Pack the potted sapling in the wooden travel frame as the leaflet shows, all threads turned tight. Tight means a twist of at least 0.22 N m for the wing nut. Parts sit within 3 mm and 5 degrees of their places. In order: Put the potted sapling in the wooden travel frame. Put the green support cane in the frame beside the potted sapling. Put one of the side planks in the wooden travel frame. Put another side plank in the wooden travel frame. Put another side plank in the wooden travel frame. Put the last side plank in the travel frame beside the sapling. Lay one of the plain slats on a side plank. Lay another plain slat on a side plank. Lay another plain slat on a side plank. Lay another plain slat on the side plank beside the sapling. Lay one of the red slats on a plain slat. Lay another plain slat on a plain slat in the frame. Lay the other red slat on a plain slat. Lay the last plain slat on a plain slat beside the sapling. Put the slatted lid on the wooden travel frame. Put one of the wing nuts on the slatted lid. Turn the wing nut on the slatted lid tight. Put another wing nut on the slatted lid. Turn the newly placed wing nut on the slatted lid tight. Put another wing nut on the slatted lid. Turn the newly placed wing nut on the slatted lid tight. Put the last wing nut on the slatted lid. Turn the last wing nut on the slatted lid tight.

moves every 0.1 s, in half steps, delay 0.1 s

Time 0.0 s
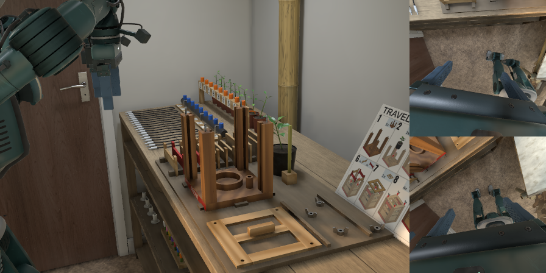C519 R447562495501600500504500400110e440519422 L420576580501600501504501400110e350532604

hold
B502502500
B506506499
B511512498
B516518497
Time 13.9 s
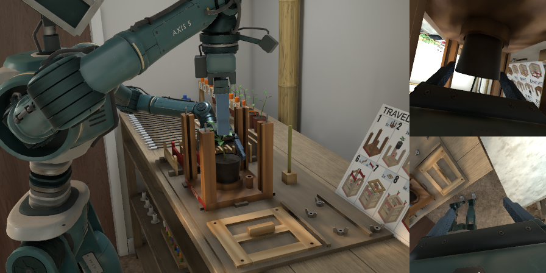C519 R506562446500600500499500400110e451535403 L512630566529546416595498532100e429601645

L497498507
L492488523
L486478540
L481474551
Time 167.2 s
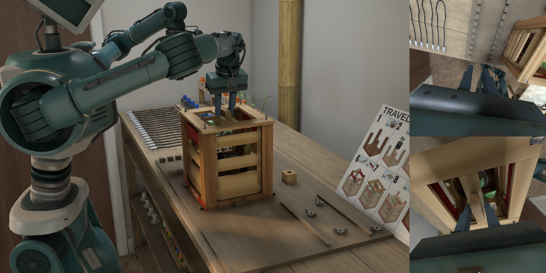C519 R512593567493596525405501467030e486537485 L475579627500600499532499405022e418555664

R500472500
R503454499493502496500e485468517
R503444495478500491500
R504446493470500489500
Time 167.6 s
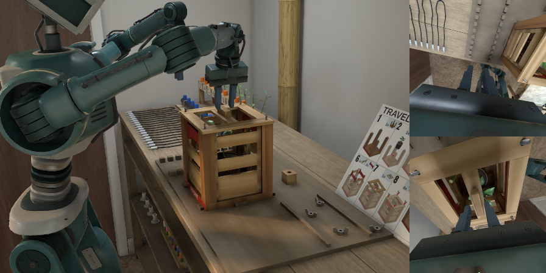C519 R512585566495598518405502468030e483531489 L475579627500600499532499405022e418555664

R504460493468500488500
R504476493475500492500
hold
R501496498
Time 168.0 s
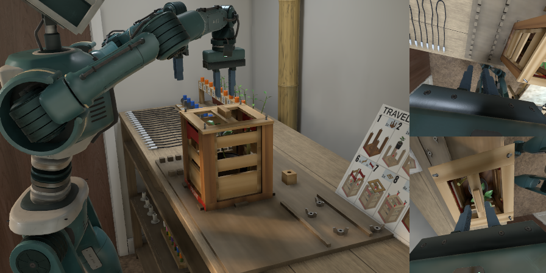C519 R512578565500600501405501468030e478528498 L475579627500600499532499405022e418555664

R500500500
hold
B500499502
B500497509
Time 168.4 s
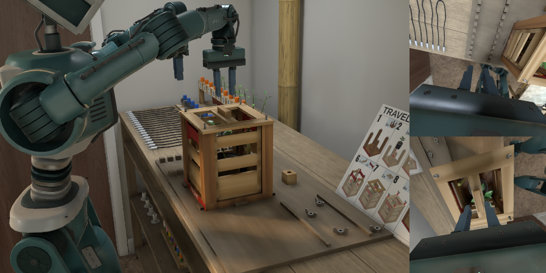C519 R512578565500600501405501467030e478528498 L475579627500600499532499405022e418555664

B499493520
B498490531
B498487540
B498484549
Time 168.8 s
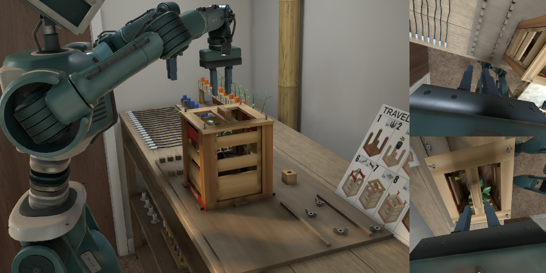C519 R508578571500600501409501459030e480528501 L466579629500600499540499408022e406555661

B498481557
B498478564
B497476570
B497475575
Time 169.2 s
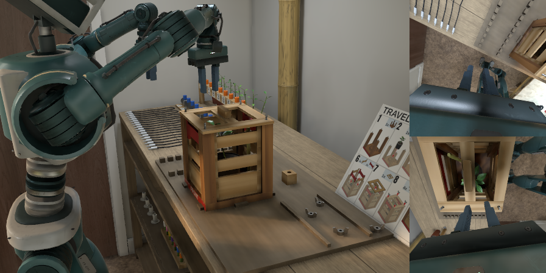C519 R498578582500600501418501443030e484528508 L445579631500600499557499418022e380555651

B498475578
B498474579
B497474579
B497474578
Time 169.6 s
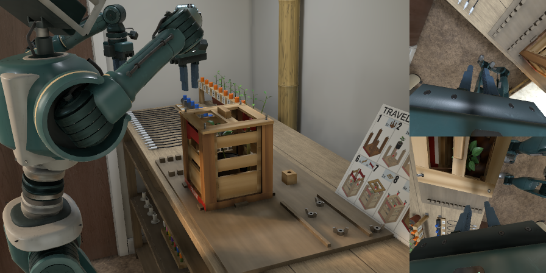C519 R483579592500600501434501425030e486528517 L420579627501600499575499434022e352555631

B498475576
B498476572
B498478566
B498480559
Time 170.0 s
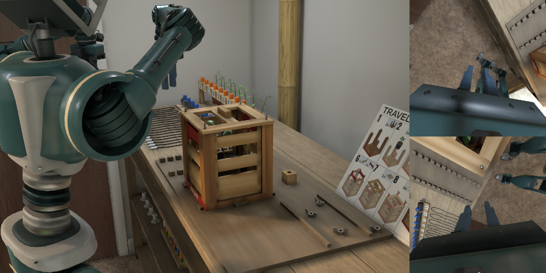C519 R467578598500600501452501412030e486528526 L398579619501600499587499451022e330555608

B498483552
B498486544
B498489534
B499492524
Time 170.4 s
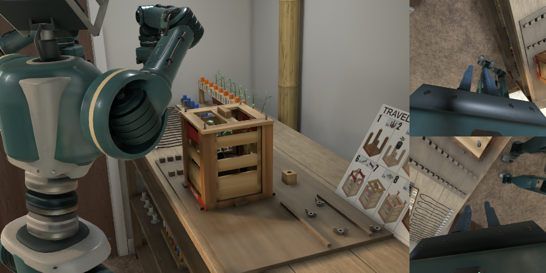C519 R456578600499600501464501407030e486528531 L385579611501600500593499464022e320555591

B499495514
hold
hold
hold
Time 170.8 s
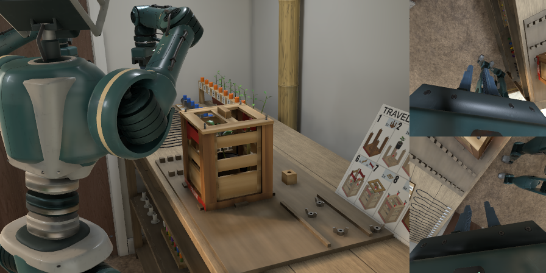C519 R454578601499600501467501406030e485528532 L383579610501600500594499466022e318555588

hold
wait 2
E488500
E462499
E428499
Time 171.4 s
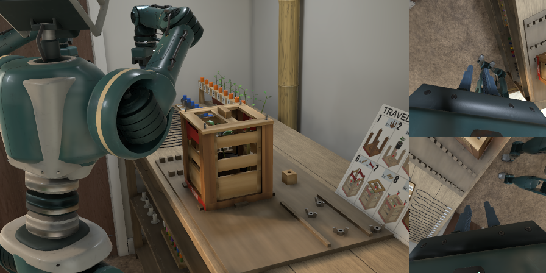C519 R454578601499600501467501406030e485528532 L383579610501600499594499466022e318555588

E396499
E373498
E362498
E365498
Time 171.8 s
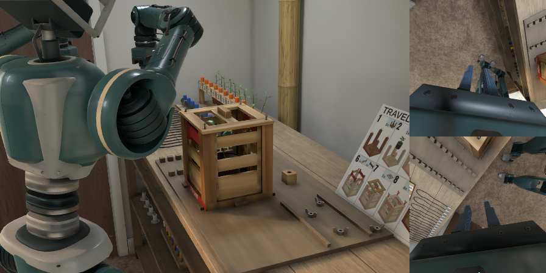C519 R454578601499600501467501406030e485528532 L383579610501600499594499466022e318555588

E381498
E410499
E445499
hold
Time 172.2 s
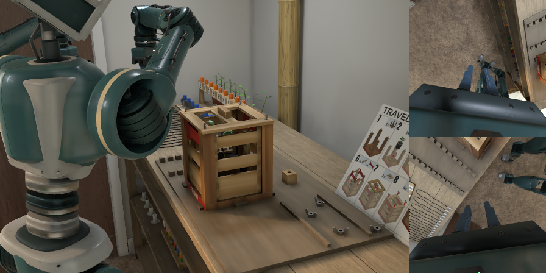C519 R454578601499600501467501406030e485528532 L383579610501600500594499466022e318555588

hold
hold
hold
hold
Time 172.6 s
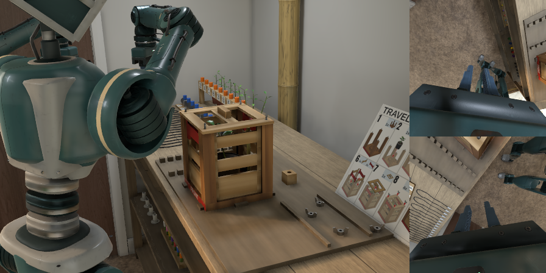C519 R454578601499600501467501406030e485528532 L383579610501600499594499466022e318555588

hold
R513500488500500500497
R529500472
R549498452
R565498436
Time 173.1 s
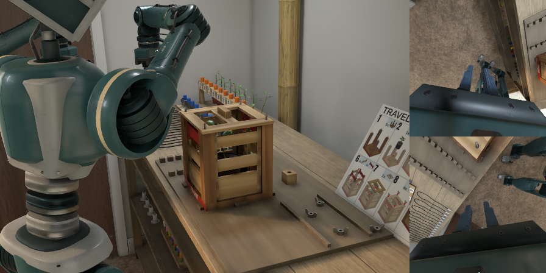C519 R460578595500600501467501406027e494526527 L383579610501600499594499466022e318555588

R577496426e587474433
R586496420500498500500e586478424
R586500418e584488419
R588504419498496499500e576496417
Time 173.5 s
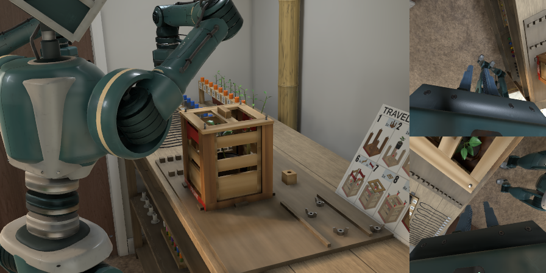C519 R477578578499600502467502406027e513521511 L383579610501600499594499466022e318555588

R588506419498494499500
R588508421498494499500
R589512421498496499500
R589516423498494499500e551520410
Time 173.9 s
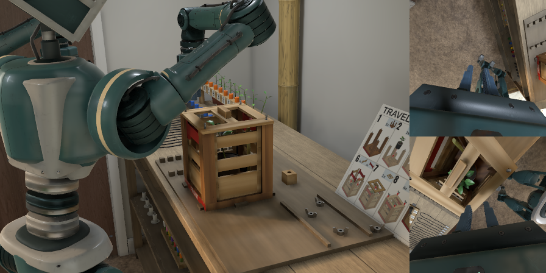C519 R496580560499600502471502404027e528524491 L383579610501600499594499466022e318555588

R591520424498494499500e543524409
R590524426498494499500e538532410
R589528428498494499500e533540412
R589534430498494499500e526542414
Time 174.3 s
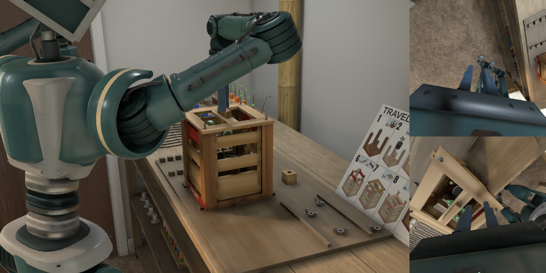C519 R515585543499600501476501403027e536531471 L383579610501600499594499466022e318555588

R588538431499494497500e519544416
R587540433501494498500e512546419
R587544435500492500500e507548426
R588548438498492499500e503546433
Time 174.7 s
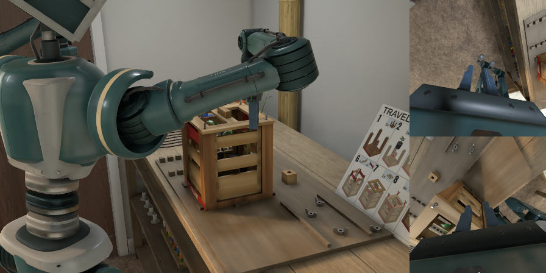C519 R534594528500600502481502402027e539541453 L383579610501600499594499466022e318555588

R585556439499494497500e499546442
R584560443501494498500e496544446
R583562447500496500500e495536456
R582568448500496500500e494528468
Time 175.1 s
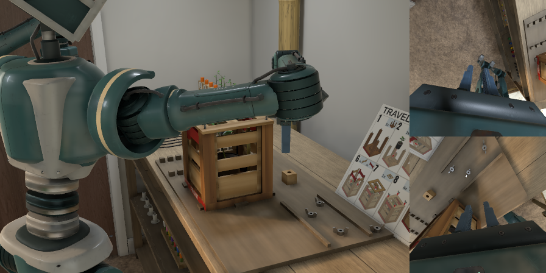C519 R552607515500600501485501401027e538550441 L383579610501600500594499466022e318555588

R579572452499496497500e495524477
R576576455499496497500e497526484
R572580458500496500500e501530492
R569586461
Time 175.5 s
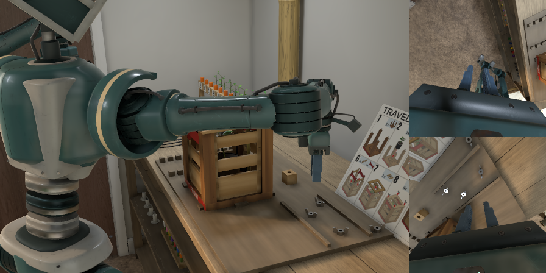C519 R569624505500600501488501401027e537556438 L383579610501600500594499466022e318555588

R559586466
R547580476
R528560487501500498500
R515540495
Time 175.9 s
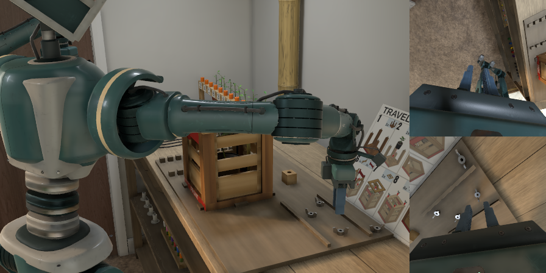C519 R579641498500600501488501401027e539560441 L383579610501600500594499466022e318555588

R505520498
hold
R500500500
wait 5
R499514502
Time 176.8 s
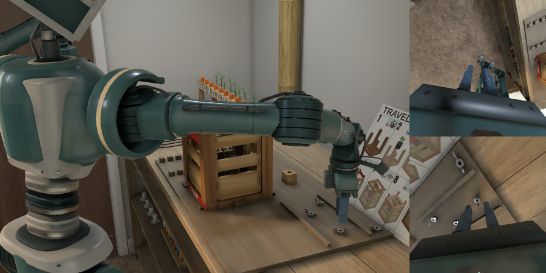C519 R580643498501600501488501401027e539561441 L383579610501600499594499466022e318555588

R501530503
R501538503499498502500
R499536502
R498532499
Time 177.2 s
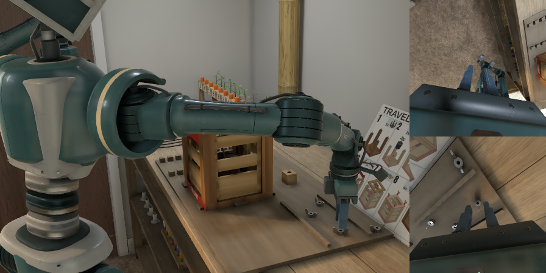C519 R580649499500600501489501401027e540562444 L383579610501600500594499466022e318555588

R500528500
R500516500
R500504500
hold
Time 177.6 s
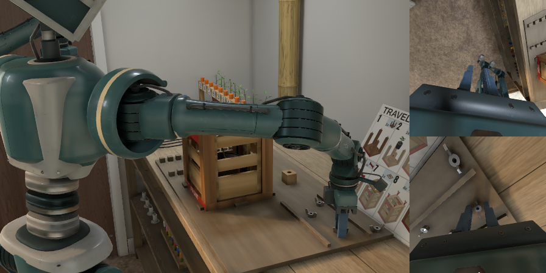C519 R580654499500600501489501401027e540564446 L383579610501600500594499466022e318555588

R500500500500500500473
R500500500
hold
hold
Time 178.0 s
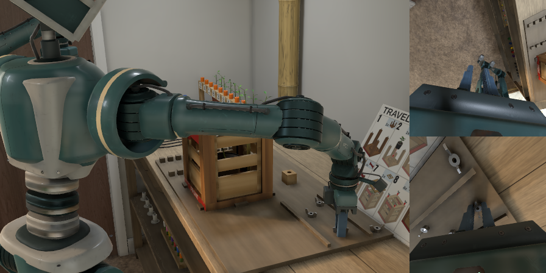C519 R580654499500600501489501401016e540564446 L383579610501600499594499466022e318555588

R500496500
R500480500
R499460502
R492440512
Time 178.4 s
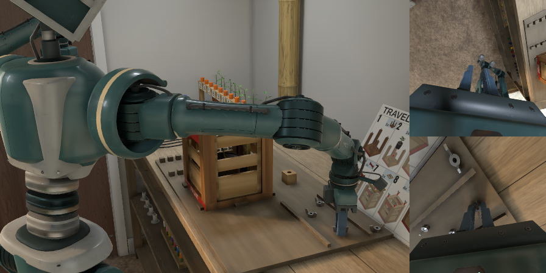C519 R580651498500600501489501401016e540563444 L383579610501600499594499466022e318555588

R483428524
R475426534500496500500
R469430540500490500500
R468436544500486500500e502474513
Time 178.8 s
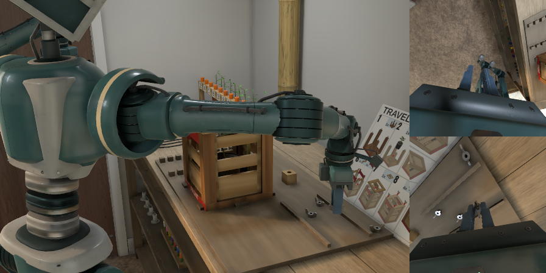C519 R576636504500600501491501400016e539559442 L383579610501600499594499466022e318555588

R468438544500484500500e504476518
R467438546500482500500
R464440547500480500500
R464442547500478500500
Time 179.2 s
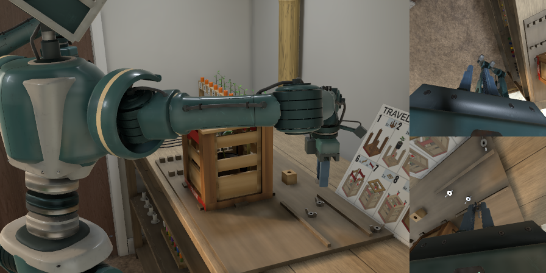C519 R569622514500600501504501400016e540554446 L383579610501600500594499466022e318555588

R464442547499478502500
R464442549499476502500
R464444549500476500500
R463444551500478500500e500470540
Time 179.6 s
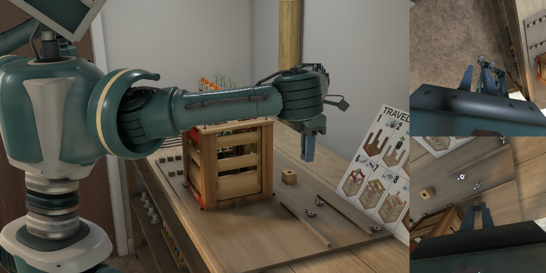C519 R561610524500600501521501402016e541550453 L383579610501600500594499466022e318555588

R460442552500478500500e498466542
R462444552500478500500
R462446552500480500500
R462448552500482500500
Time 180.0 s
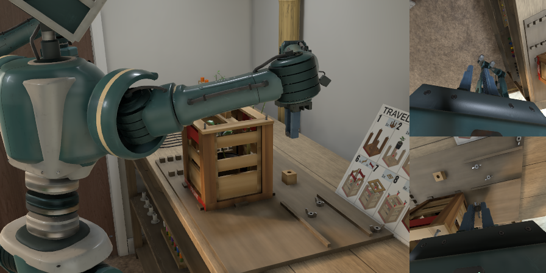C519 R553597536500600501537501407016e540543463 L383579610501600499594499466022e318555588

R462450552500486500500
R461452556500490500500
R460456558502494501500e485470554
R469478546
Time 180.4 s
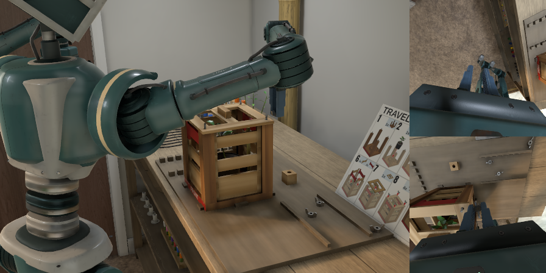C519 R544586548500600501546501411016e538538475 L383579610501600500594499466022e318555588

R479498531
R491506514500500500500
R499502504
hold
